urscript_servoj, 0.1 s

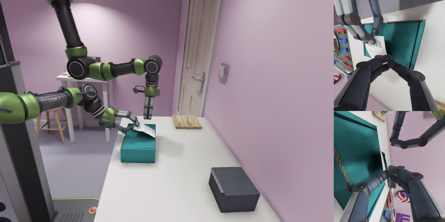R joints -59 -16 101 -33 -70 69, 417 0 937, 97 -4 -25, 25 -1 97, 0, tips 0 -7 144, 12 5 146, -12 7 146. L joints -14 6 98 -8 -108 -85, 470 66 948, -10 -52 -85, 6 85 -53, 0, tips 0 4 143, 12 -4 146, -12 -5 146. Torso joints 757. Base. Camera 455 -700 1304, 12 91 -39, 99 -10 7
servoj([-1.0312, -0.2879, 1.7712, -0.5787, -1.2151, 1.2073]) # right
rq_move(255) # right
set_thumb([0.000, -0.007, 0.144]) # right
set_index([0.012, 0.005, 0.146]) # right
set_middle([-0.012, 0.007, 0.146]) # right
servoj([-0.2382, 0.1083, 1.7047, -0.1419, -1.8848, -1.4785]) # left
rq_move(255) # left
set_thumb([0.000, 0.004, 0.143]) # left
set_index([0.012, -0.004, 0.146]) # left
set_middle([-0.012, -0.005, 0.146]) # left
set_torso([0.757])
set_base([0.000, 0.000, 0.0000])

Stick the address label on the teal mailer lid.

servoj([-0.9944, -0.2796, 1.8028, -0.4315, -1.2909, 1.1096]) # right
set_thumb([0.000, 0.000, 0.141]) # right
set_index([0.012, -0.001, 0.143]) # right
set_middle([-0.012, 0.001, 0.143]) # right
